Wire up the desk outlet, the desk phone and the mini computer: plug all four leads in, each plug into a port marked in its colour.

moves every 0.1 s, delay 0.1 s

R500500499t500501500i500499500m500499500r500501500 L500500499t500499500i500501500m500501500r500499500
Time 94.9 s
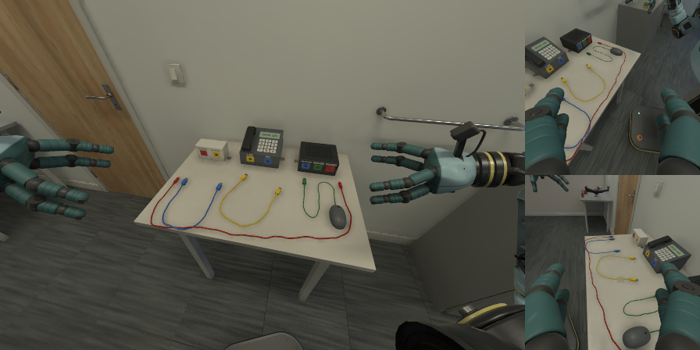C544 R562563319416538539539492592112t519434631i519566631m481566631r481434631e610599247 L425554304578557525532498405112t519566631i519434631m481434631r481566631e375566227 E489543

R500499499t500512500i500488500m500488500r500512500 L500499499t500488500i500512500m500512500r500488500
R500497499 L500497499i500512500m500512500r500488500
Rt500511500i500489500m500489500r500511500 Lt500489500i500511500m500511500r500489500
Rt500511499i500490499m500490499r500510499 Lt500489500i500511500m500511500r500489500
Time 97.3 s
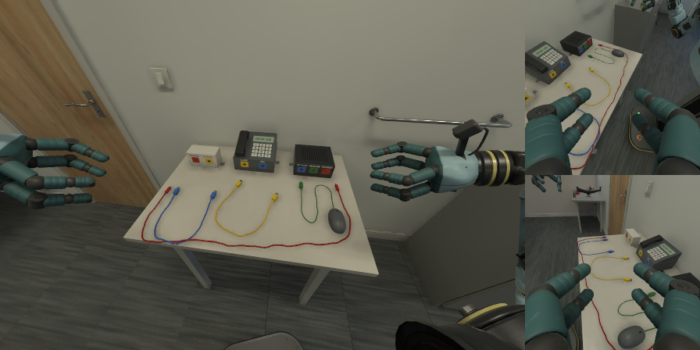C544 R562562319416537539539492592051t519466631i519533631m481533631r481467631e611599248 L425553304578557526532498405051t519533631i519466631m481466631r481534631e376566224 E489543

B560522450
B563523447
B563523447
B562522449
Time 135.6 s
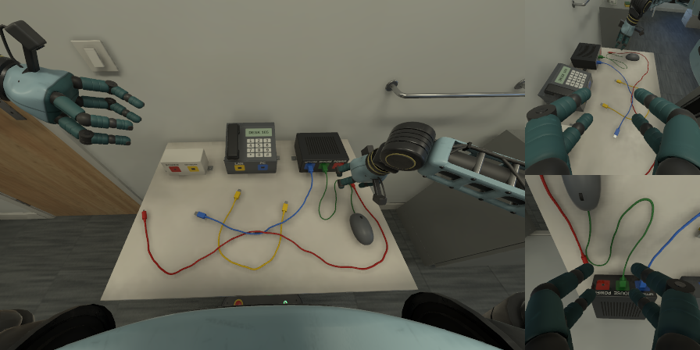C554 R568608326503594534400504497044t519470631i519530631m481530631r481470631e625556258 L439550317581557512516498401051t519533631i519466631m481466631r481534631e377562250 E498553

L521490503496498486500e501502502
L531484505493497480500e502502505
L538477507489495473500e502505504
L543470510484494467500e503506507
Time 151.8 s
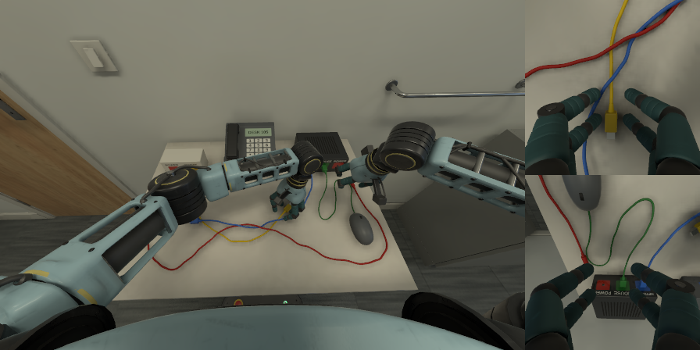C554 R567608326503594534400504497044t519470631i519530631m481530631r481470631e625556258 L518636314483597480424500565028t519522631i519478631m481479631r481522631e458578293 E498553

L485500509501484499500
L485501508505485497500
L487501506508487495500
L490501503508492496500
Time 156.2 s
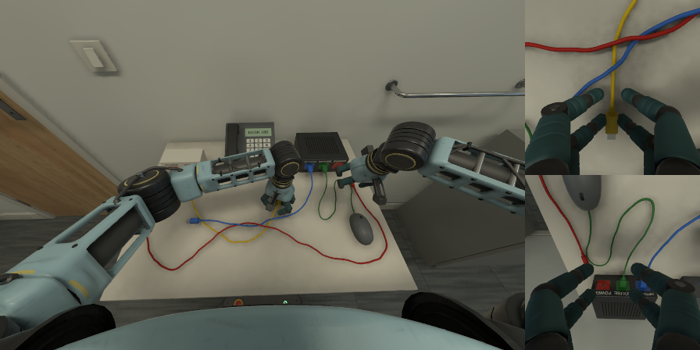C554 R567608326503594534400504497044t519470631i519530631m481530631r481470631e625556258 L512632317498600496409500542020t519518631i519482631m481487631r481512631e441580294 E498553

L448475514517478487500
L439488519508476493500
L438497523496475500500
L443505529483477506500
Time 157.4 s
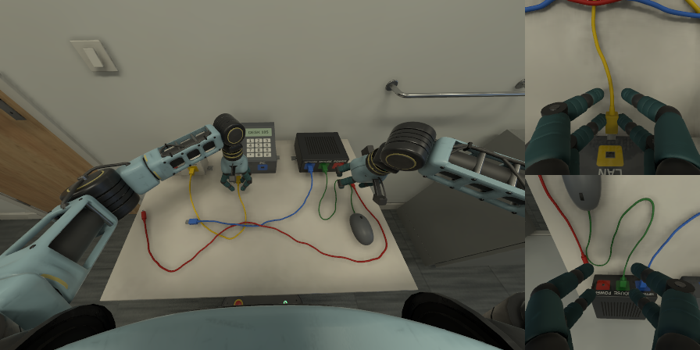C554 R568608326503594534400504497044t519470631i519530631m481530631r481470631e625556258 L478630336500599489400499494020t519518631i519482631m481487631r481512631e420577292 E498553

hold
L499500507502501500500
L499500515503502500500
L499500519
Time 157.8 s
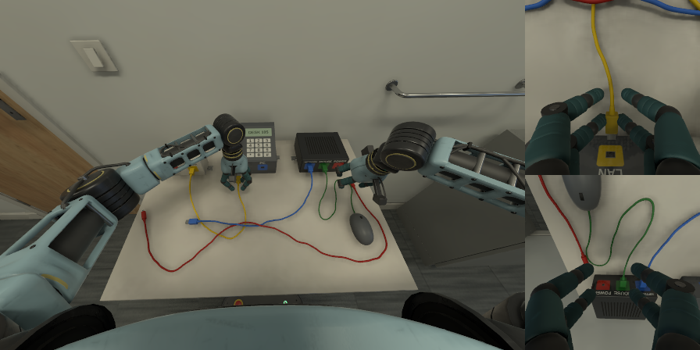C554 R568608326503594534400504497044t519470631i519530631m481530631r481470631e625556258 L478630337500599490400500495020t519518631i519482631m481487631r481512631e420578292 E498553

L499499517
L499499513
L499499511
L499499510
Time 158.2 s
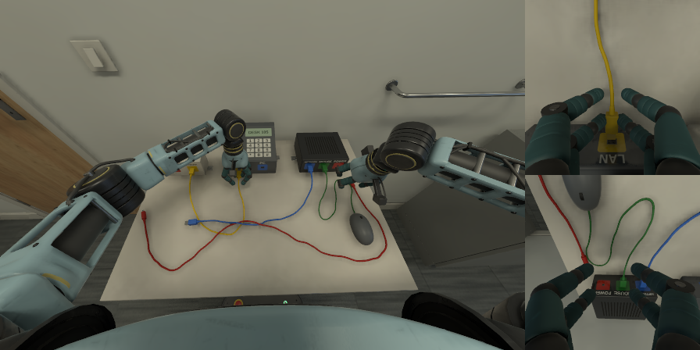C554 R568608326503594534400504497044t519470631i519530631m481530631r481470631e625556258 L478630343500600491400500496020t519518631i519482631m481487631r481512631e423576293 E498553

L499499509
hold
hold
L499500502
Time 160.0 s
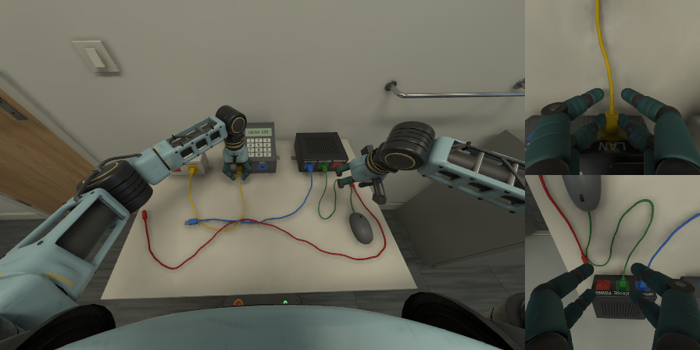C554 R568608327503594534400504497044t519470631i519530631m481530631r481470631e625556260 L478630348500600491400499497020t519518631i519482631m481487630r481512631e428575296 E498553

L499500496
hold
hold
hold
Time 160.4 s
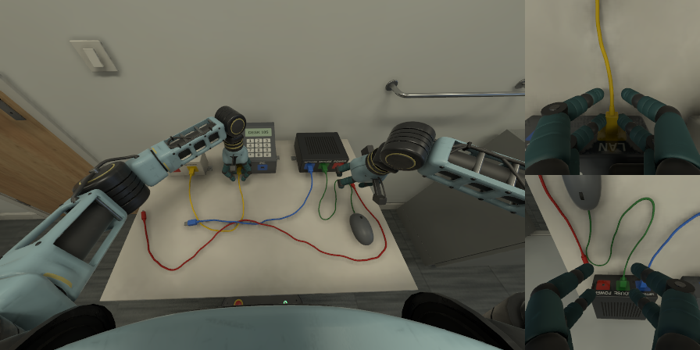C554 R568608326503594534400504497044t519470631i519530631m481530631r481470631e625556258 L478630347500600492400499496020t519518631i519482631m481487631r481512631e426575294 E498553

L499500498m500544465r500456463
L499498498m500518492r500482491
L500487495500499500500t500501500i500499500m500499500r500501500
L499476490502495499500t500504500i500496500m500497500r500503500
L496470480510487497500t500505500i500495500m500496500r500504500e469496492
L491472473518479495500i500497500m500495500r500505500
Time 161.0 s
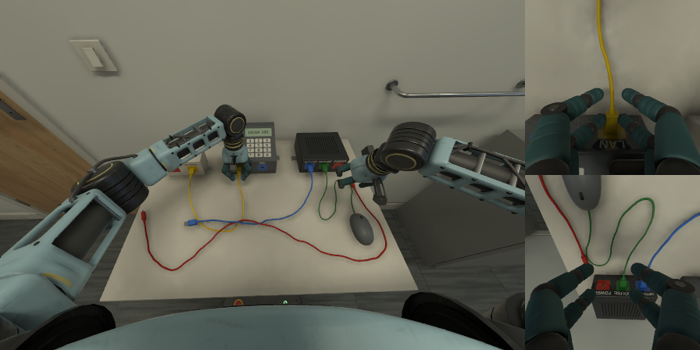C554 R568608326503594534400504497044t519470631i519530631m481530631r481470631e625556258 L478627345500600492400500495022t519519631i519481631m481484631r481515631e425575294 E498553

L486481468523473492500t500501500m500495500r500507500
L484489467525470489500
L483495468523468487500m500498500
L483498469519466486500
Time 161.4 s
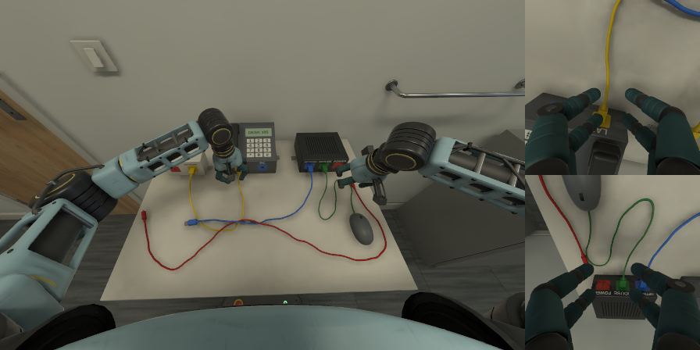C554 R568608326503594534400504497044t519470631i519530631m481530631r481470631e625556258 L475620338506599516405510471028t519523631i519478631m481479631r481521631e409576287 E498553

L483498470510464487500m500499500
L482498472502463488500
L481498473494462489500
L480499475490461490500
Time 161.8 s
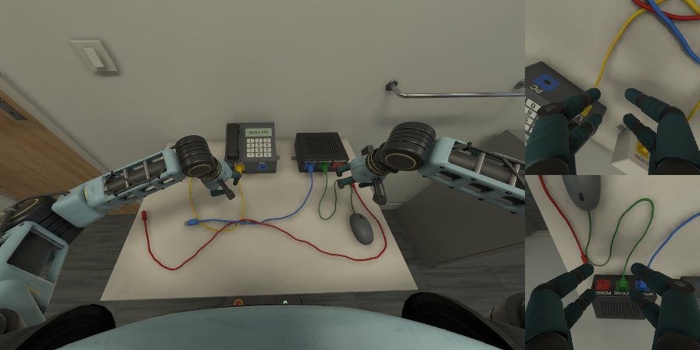C554 R568608326503594534400504497044t519470631i519530631m481530631r481470631e625556258 L470619329509593534426530440028t519522631i519478631m481478631r481522631e397580276 E498553

L480499476485462492500
L480499477482463494500
L480500477479464496500
L478502477478464497500
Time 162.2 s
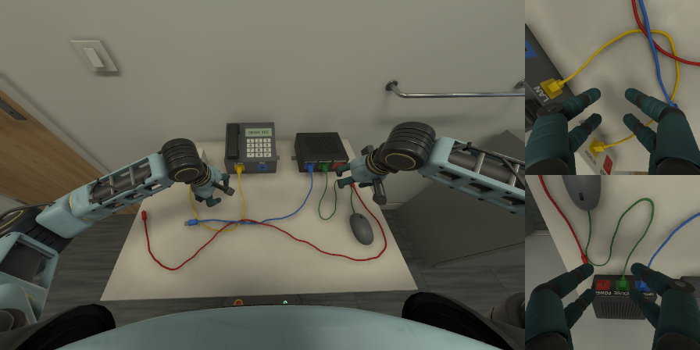C554 R568608326503594534400504497044t519470631i519530631m481530631r481470631e625556258 L464619321506597525460525412028t519522631i519478631m481478631r481522631e394581272 E498553

L474506473480463497500
L470511470484463497500e481496477
L473519470490472498500
L478525475494482499500
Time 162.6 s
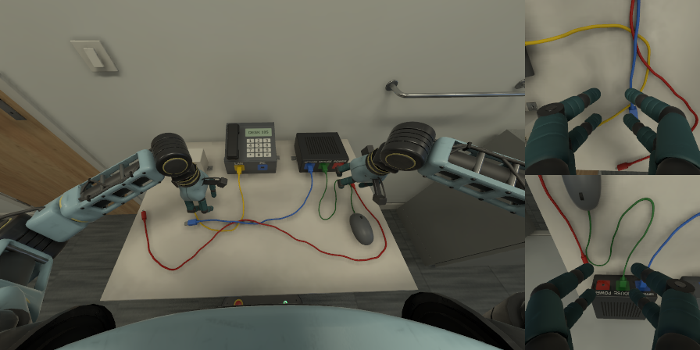C554 R568608326503594534400504497044t519470631i519530631m481530631r481470631e625556258 L456620312505600505500505400028t519522631i519478631m481478631r481522631e391581267 E498553

L487520484
L494512492499497500500
hold
hold
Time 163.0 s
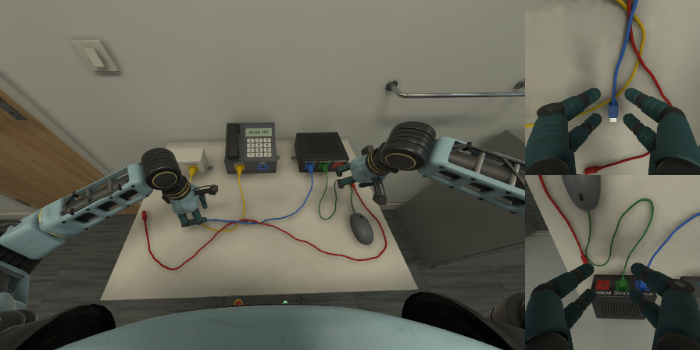C554 R568608326503594534400504497044t519470631i519530631m481530631r481470631e625556259 L451627306505600501516500401028t519522631i519478631m481478631r481522631e387580261 E498553

hold
hold
L496503498
L492508497500500499500
L489515496501500498500
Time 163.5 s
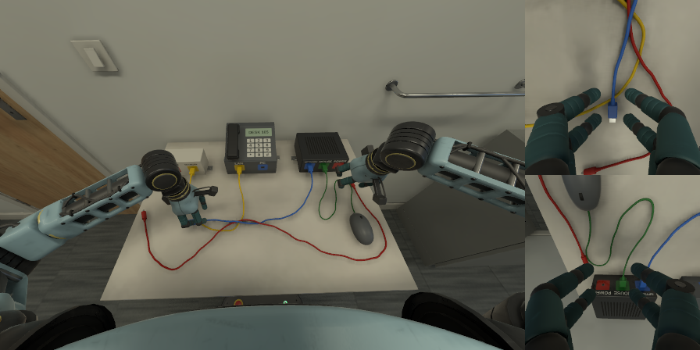C554 R568608326503594534400504497044t519470631i519530631m481530631r481470631e625556258 L450628306505600501516500401028t519522631i519478631m481478631r481522631e386580260 E498553

L487520495501500497500
L490522496
L493521497
L498517498
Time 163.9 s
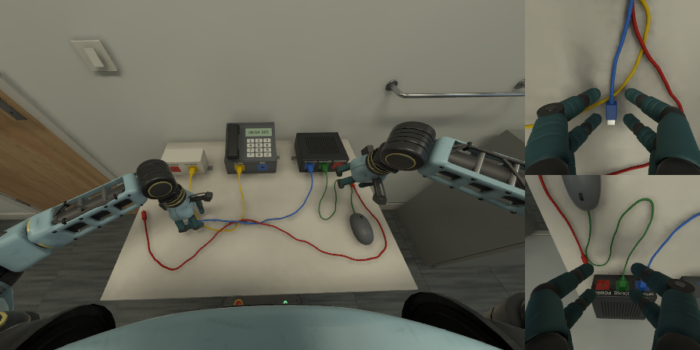C554 R568608326503594534400504497044t519470631i519530631m481530631r481470631e625556259 L447634305508600501516500401028t519522631i519478631m481478631r481522631e384579255 E498553

L500513499
L502507500
L504503500
L507500500
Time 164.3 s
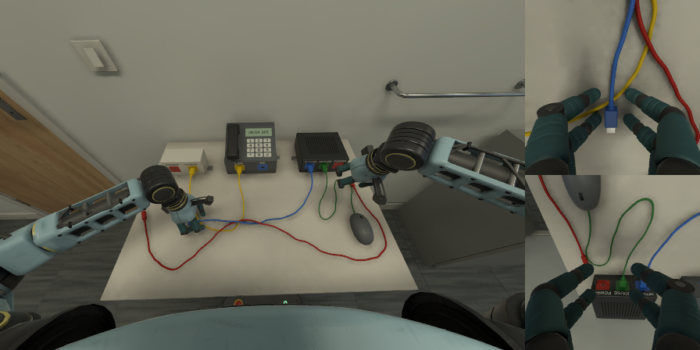C554 R568608326503594534400504497044t519470631i519530631m481530631r481470631e625556258 L447638305508600501516500401028t519522631i519478631m481478631r481522631e384580254 E498553

L509500500
L507499500
hold
hold
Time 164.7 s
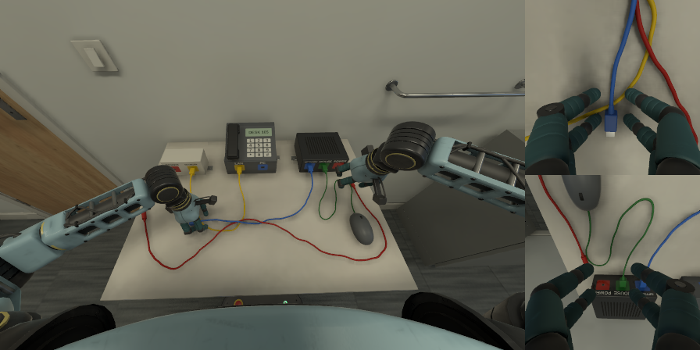C554 R568608326503594534400504497044t519470631i519530631m481530631r481470631e625556258 L449638305508600501516500401028t519522631i519478631m481478631r481522631e385582256 E498553

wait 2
L500500499500501500500t500494500i500505500m500505500r500495500
L501500500500502501500
L502500500t500494500i500505500m500505500r500495500
L502500499500503501500t500494500i500505500m500505500r500495500
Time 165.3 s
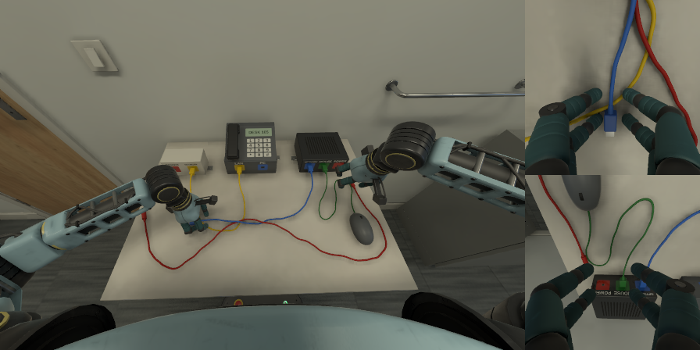C554 R568608326503594534400504497044t519470631i519530631m481530631r481470631e625556258 L449638305508600501516500401021t519518631i519481631m481481631r481519631e386582256 E498553

L501501499t500494500i500505500m500505500r500495500
Lt500494500i500505500m500505500r500495500
L500501499t500494500i500505500m500501500r500499500
Lt500493499i500505500
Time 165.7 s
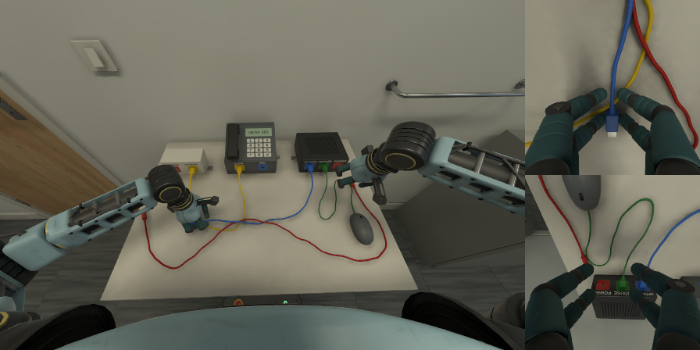C554 R568608326503594534400504497044t519470631i519530631m481530631r481470631e625556259 L450638305507600501513500401010t519512632i519486631m481484632r481515632e386582257 E498553

Lt500493499i500505500m500500499
Lt500493499i500505500
Lt500499499i500505500
Lt500499499i500506499
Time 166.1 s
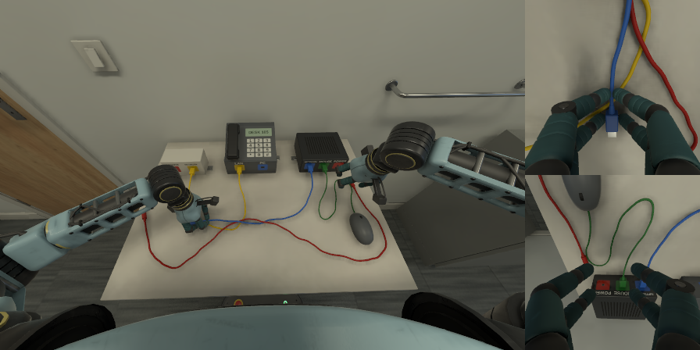C554 R568608326503594534400504497044t519470631i519530631m481530631r481470631e625556259 L450638305507600501513500401000t519507632i519491631m481483631r481515632e386582257 E498553

Li500507499
Li500507499
Li500507499
Lt500490495i500515492m500513495r500485494
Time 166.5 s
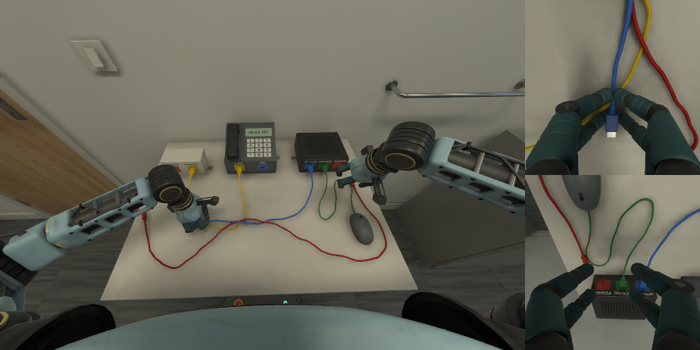C554 R568608326503594534400504497044t519470631i519530631m481530631r481470631e625556259 L450638305507600501513500401000t519508632i519493632m481484631r481515632e386582257 E498553

Lt500475485i500536472m500536479r500463477
Lt500464471i500547448m500548457r500451454
Lt500462467i500548441m500550450r500450447
Li500548441
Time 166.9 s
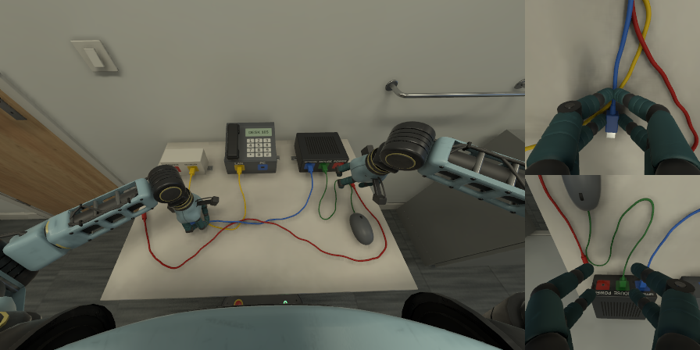C554 R568608326503594534400504497044t519470631i519530631m481530631r481470631e625556259 L450638305507600501513500401000t519506630i519495632m481487630r481513631e386582257 E498553

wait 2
Lt500490493i500528477
Lt500512501i500492498
Li500488499
Li500486501
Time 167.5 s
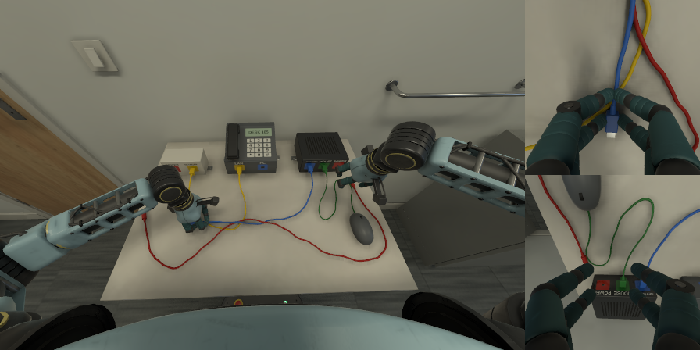C554 R568608326503594534400504497044t519470631i519530631m481530631r481470631e625556258 L450638305507600501513500401000t519509629i519496630m481487630r481513631e386582257 E498553

hold
hold
hold
hold
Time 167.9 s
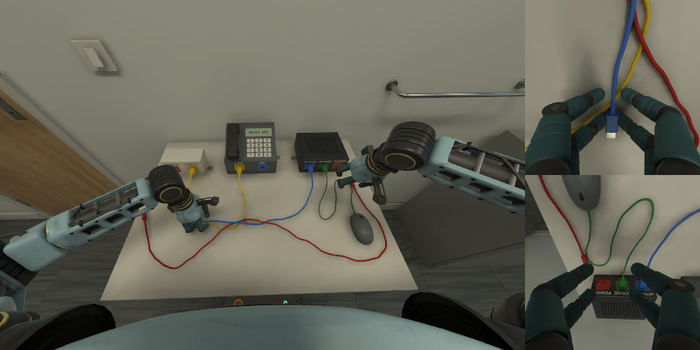C554 R568608326503594534400504497044t519470631i519530631m481530631r481470631e625556258 L450639305507600501513500401019t519518631i519482631m481487630r481512631e386582257 E498553

hold
L502487500
L505472502501503501500
L513455505503512502500
L522447507506522503500
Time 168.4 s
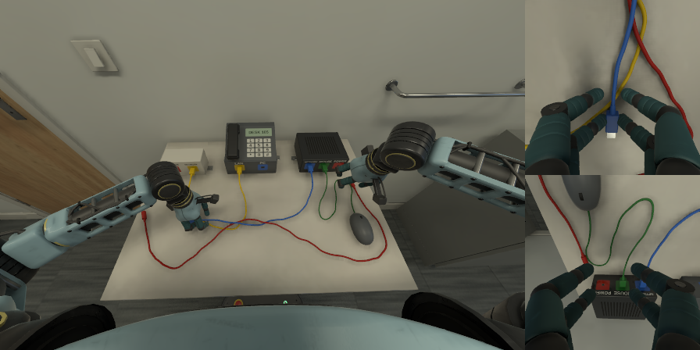C554 R568608326503594534400504497044t519470631i519530631m481530631r481470631e625556258 L451634305507600501511501401020t519518631i519482631m481487630r481512631e386582258 E498553

L534454510511530504500
L541467512516534505500
L544481513520535504500
L543490512522535502500
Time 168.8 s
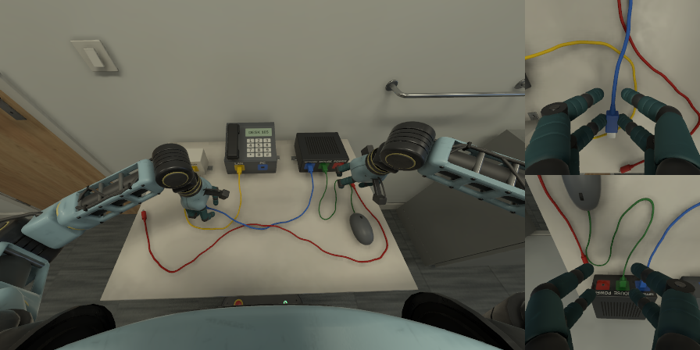C554 R568608326503594534400504497044t519470631i519530631m481530631r481470631e625556258 L461620309504599512479513403020t519518631i519482631m481487630r481512631e391582267 E498553

L542496512522536501500
L542500512521537501500
L542503515520537503500e514501514
L542505517517538504500
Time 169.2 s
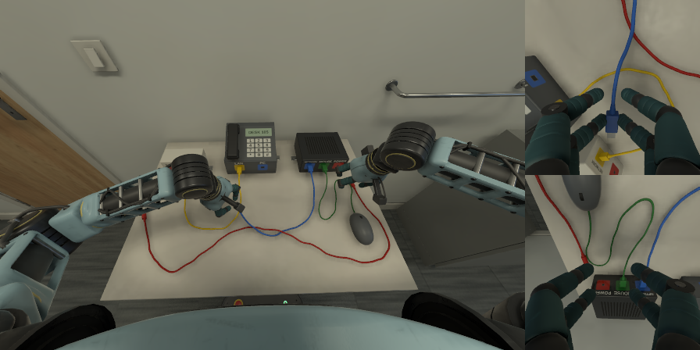C554 R568608326503594534400504497044t519470631i519530631m481530631r481470631e625556258 L475619314511594532443533424020t519518631i519482631m481487630r481512631e398584273 E498553

L542505520508537507500
L540505522498537511500
L537506525487534515500
L534507527480531517500
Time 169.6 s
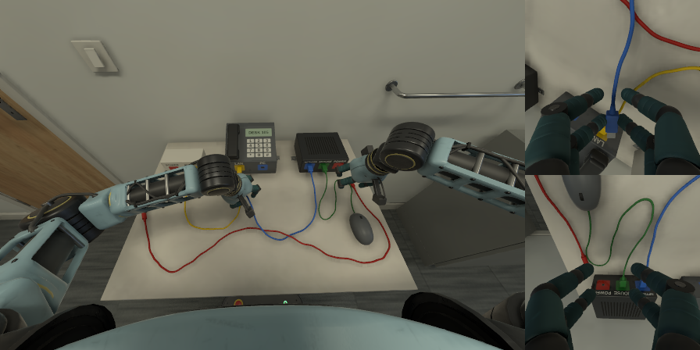C554 R568608326503594534400504497044t519470631i519530631m481530631r481470631e625556259 L488621321516593534415531456020t519518631i519482631m481487630r481512631e405583281 E498553

L531511531476529517500
L528515534475527515500
L522519534481522511500
L516521531488515506500
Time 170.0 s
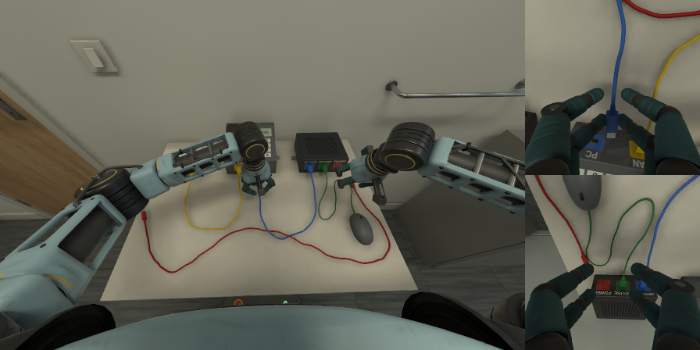C554 R567608326503594534400504497044t519470631i519530631m481530631r481470631e625556258 L498625331504600504402505482020t519518631i519482631m481487630r481512631e425578293 E498553

L509516521495508502500
hold
hold
L499501500501500500500
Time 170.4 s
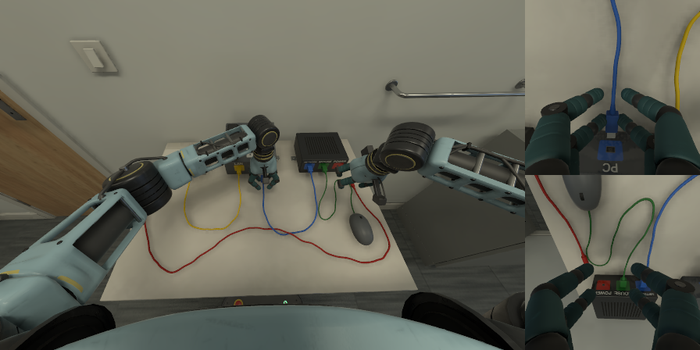C554 R567608326503594534400504497044t519470631i519530631m481530631r481470631e625556258 L501630338501600496400500492020t519518631i519482631m481487630r481512631e438576296 E498553

hold
hold
hold
L498500507501501500500
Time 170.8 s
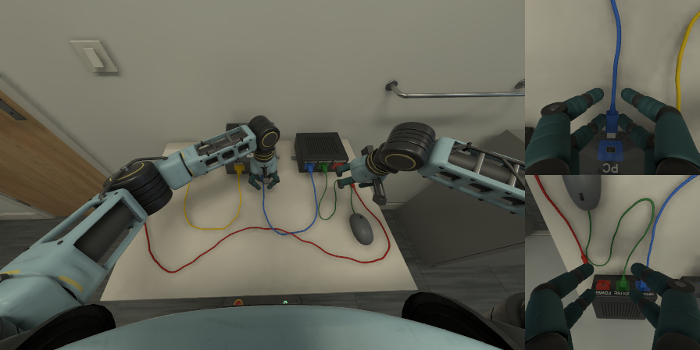C554 R567608326503594534400504497044t519470631i519530631m481530631r481470631e625556258 L501630338501600496400500491020t519518631i519482631m481487630r481512631e438576296 E498553

L498501514
L498501517
L498501515
L499500512
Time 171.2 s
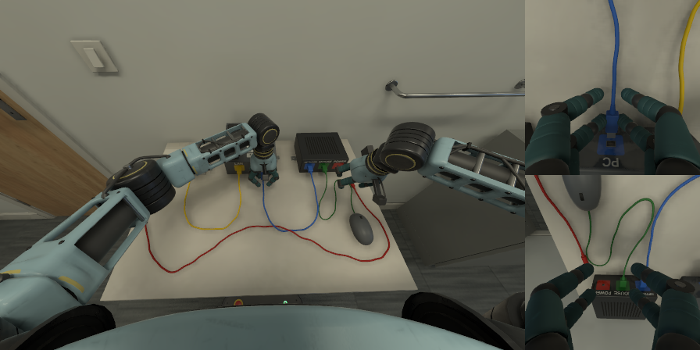C554 R567608326503594534400504497044t519470631i519530631m481530631r481470631e625556258 L501631342500600497400500492020t519518631i519482631m481487630r481512631e440575296 E498553

L498499510
L498499509
L499499509
hold
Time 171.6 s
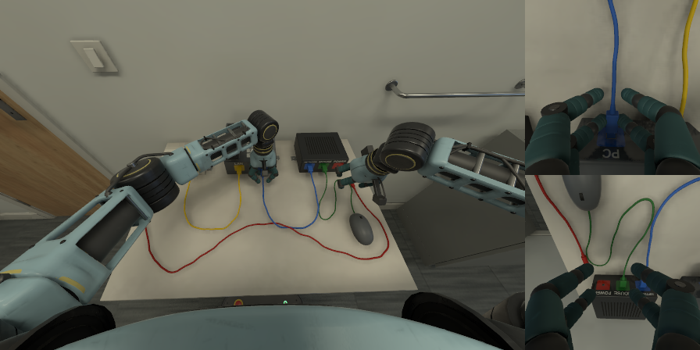C554 R567608326503594534400504497044t519470631i519530631m481530631r481470631e625556258 L501631345500600497400500492020t519518631i519482631m481487630r481512631e442574297 E498553

hold
L499500502
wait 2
L499500504
L499500507
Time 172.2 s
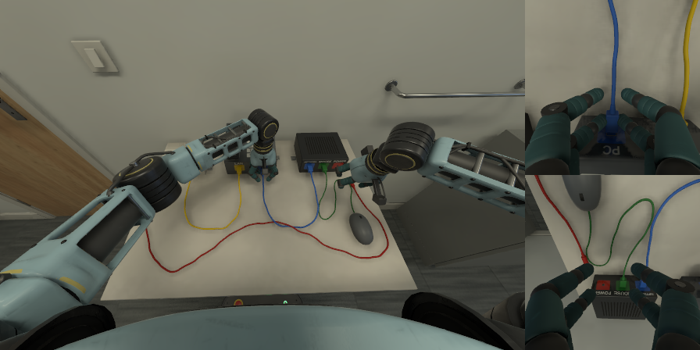C554 R567608326503594534400504497044t519470631i519530631m481530631r481470631e625556259 L501631347500600497400500492020t519518631i519482631m481487630r481513631e444574297 E498553

L499500509
L499500511
hold
hold
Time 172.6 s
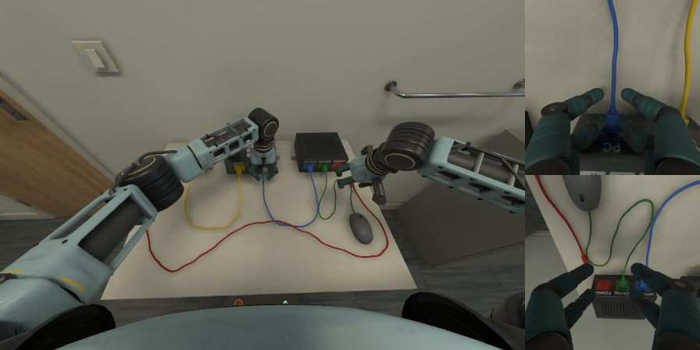C554 R567608326503594534400504497044t519470631i519530631m481530631r481470631e625556259 L501631349500600497400500492020t519518631i519482631m481487630r481513631e446573298 E498553

hold
hold
L499500502
L499500498
L499500497
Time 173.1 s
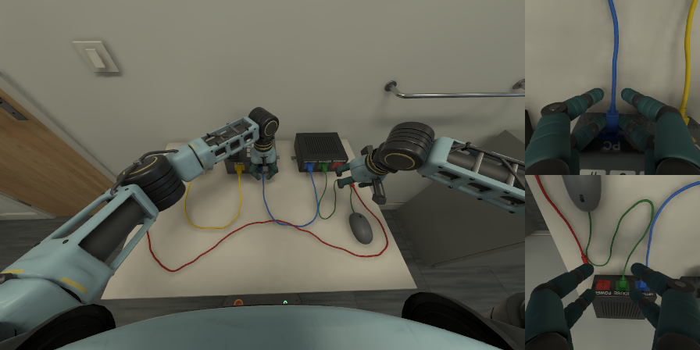C554 R568608327503594534400504497044t519470631i519530631m481530631r481470631e625556260 L501631350500600497400500492020t519518631i519482631m481487630r481513631e446573298 E498553

L499500496
hold
hold
hold
